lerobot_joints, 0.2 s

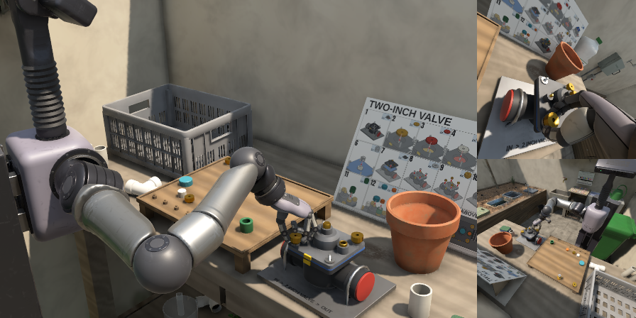R joints 147 94 42 127 59 83 -114, 427 -335 120, -1 1 -100, 85 -52 -2, 19, tips 12 24 104, 20 55 105, 6 56 105, -8 34 53. Torso joints 773. Base. Camera -179 -1133 768, 47 78 -42, 85 -53 -4
{"j1.pos": 146.6, "j2.pos": 93.7, "j3.pos": 41.5, "j4.pos": 127.4, "j5.pos": 59.4, "j6.pos": 83.5, "j7.pos": -113.5, "grip.pos": 24, "thumb_x.pos": 12.0, "thumb_y.pos": 23.8, "thumb_z.pos": 103.8, "index_x.pos": 20.1, "index_y.pos": 55.4, "index_z.pos": 104.9, "middle_x.pos": 5.6, "middle_y.pos": 55.6, "middle_z.pos": 104.6, "ring_x.pos": -8.2, "ring_y.pos": 33.9, "ring_z.pos": 53.4, "t1.pos": 773.2, "forward.pos": 0.0, "left.pos": 0.0, "turn_left.pos": 0.0}

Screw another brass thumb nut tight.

{"j1.pos": 141.6, "j2.pos": 74.8, "j3.pos": 39.8, "j4.pos": 122.9, "j5.pos": 65.5, "j6.pos": 96.3, "j7.pos": -71.0, "grip.pos": 5, "thumb_x.pos": 14.0, "thumb_y.pos": 37.8, "thumb_z.pos": 99.8, "index_x.pos": 18.7, "index_y.pos": 49.2, "index_z.pos": 103.0, "middle_x.pos": 4.6, "middle_y.pos": 48.6, "middle_z.pos": 102.6, "ring_x.pos": -8.2, "ring_y.pos": 33.9, "ring_z.pos": 51.4, "t1.pos": 773.2, "forward.pos": 0.0, "left.pos": 0.0, "turn_left.pos": 0.0}
